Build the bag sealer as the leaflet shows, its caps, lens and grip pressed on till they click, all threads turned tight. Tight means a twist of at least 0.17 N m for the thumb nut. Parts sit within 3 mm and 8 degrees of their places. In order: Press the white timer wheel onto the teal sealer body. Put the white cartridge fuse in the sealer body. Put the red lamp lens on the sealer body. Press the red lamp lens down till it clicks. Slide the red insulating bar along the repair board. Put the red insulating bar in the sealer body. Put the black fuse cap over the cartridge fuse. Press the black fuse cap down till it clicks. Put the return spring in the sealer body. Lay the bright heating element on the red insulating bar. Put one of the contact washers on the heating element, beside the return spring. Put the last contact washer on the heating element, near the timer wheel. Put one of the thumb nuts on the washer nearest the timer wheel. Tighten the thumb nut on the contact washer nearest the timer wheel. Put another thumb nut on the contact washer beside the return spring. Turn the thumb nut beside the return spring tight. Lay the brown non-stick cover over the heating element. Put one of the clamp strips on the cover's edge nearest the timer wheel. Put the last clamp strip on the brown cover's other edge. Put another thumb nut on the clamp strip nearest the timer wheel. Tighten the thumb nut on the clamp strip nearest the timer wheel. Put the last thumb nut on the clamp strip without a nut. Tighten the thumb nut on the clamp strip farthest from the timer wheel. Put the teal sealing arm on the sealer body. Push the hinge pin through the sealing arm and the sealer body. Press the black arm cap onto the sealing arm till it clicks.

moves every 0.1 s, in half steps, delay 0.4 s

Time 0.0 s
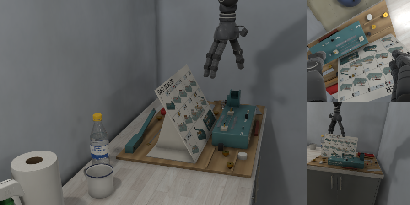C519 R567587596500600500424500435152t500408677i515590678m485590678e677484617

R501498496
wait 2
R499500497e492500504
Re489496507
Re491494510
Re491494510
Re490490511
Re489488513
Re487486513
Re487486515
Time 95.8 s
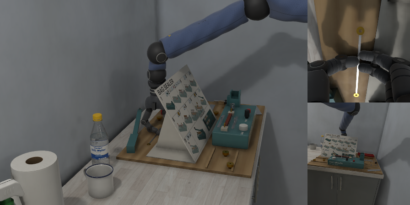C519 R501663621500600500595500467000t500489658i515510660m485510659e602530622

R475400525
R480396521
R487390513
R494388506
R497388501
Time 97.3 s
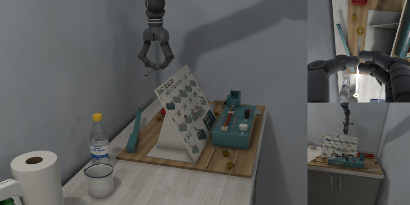C519 R501593628499600500595501467000t500489658i515509660m485510660e611485619

R609498477e585476535
R610498479e587494541
R611500484e589502542
R611500484e587504537
R611504484e588508533
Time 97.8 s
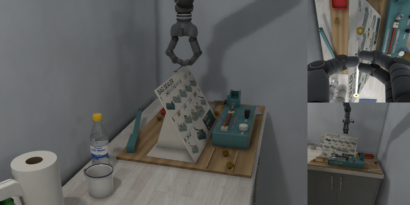C519 R532589624499600501595501468000t500489658i515509660m485510660e637475633

R607514483e584516532
R599530482e574526531
R575558485e549544531
R550582489e523564533
R527598494
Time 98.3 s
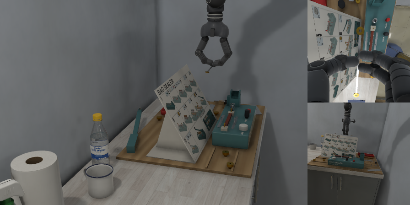C519 R562589620499600501595501467000t500489658i515509660m485510660e663473643

R509604497
R501606496
R501602496e473556510
R503592497
R503576497
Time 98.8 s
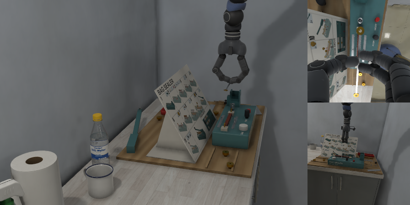C519 R577610618500600500595500467000t500489658i515509660m485510660e674485651

R503556497
R501538496
R499518496
hold
R501496498t500503499i500496498
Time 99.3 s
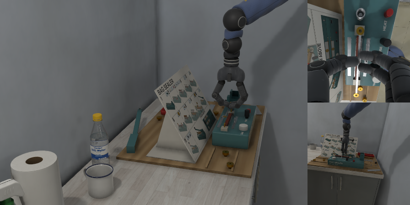C519 R577635618500600500595500467000t500489658i515509660m485510660e667499654

hold
hold
hold
hold
R499496497
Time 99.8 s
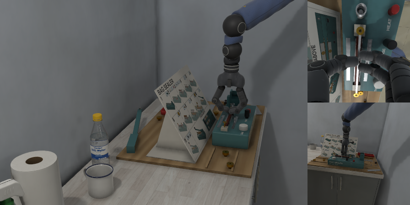C519 R577639618500600500595500467000t500489658i515509660m485510660e666503655

hold
hold
hold
R501498496
R501504496
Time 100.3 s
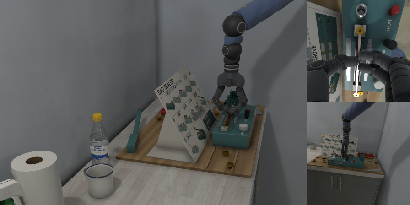C519 R577639618500600500595500467000t500489659i515509660m485509659e666503654

R501508498503500499500
R501508498
R499506496e503520505
R501506496e510532509
R501508498e510532509
R501508498
R501508496i500497498m500499500
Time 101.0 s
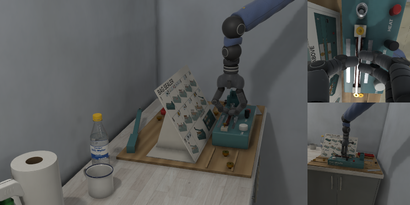C519 R577641618500600501595500467000t500489659i515509660m485509659e665504654

Rt500501499i500499499
Rt500499500i500501500m500501500
Rt500497500i500503500m500503500
Rt500496500i500504500m500504500
Ri500504500
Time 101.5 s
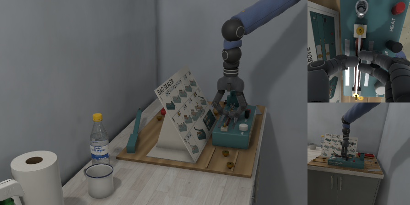C519 R577644618500600501595500467000t500489659i515509660m485509659e666509656

hold
Rm500501500
Rm500501500
hold
hold
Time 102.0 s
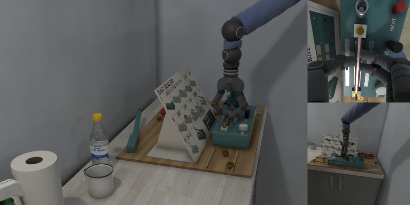C519 R577644618500600501595500467005t500485659i515512660m485513660e666509656

R501476498
R503452503500498500500t500496500i500504500m500504500
R508432521500496500500t500495500i500506500m500505500
R513420544500494500500i500505500
R519414559500492500500e556458502
R522416568500490500500
R523428577500490500500m500501500
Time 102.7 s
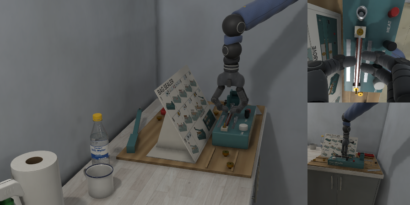C519 R577637619500600501595500468010t500483659i515515660m485515660e667507656

R524444586501488498500
R527464595501488498500e546490502
R530480600501486498500
R531496605501486498500
R530512600502486501500
